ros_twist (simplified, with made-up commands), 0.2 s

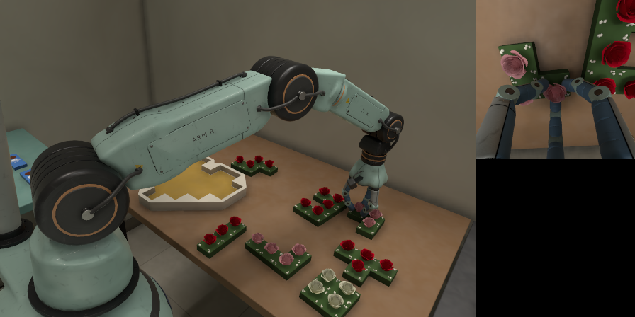R 629 -201 855, -1 0 -100, 57 82 0, 21, tips 0 -19 147, 16 10 148, -16 9 147. Base. Camera -179 -437 1421, 67 57 -48, 66 -75 3

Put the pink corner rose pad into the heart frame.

twist: {linear: {x: 0.000, y: 0.000, z: 0.000}, angular: {x: 0.00, y: 0.00, z: 0.00}}
gripper: {position: 0.004}
thumb: {thumb_x: 0.000, thumb_y: 0.023, thumb_z: -0.013}
index: {index_x: -0.029, index_y: -0.018, index_z: -0.020}
middle: {middle_x: 0.016, middle_y: -0.010, middle_z: -0.020}
cmd_vel: {linear: {x: 0.000, y: 0.000}, angular: {z: 0.00}}
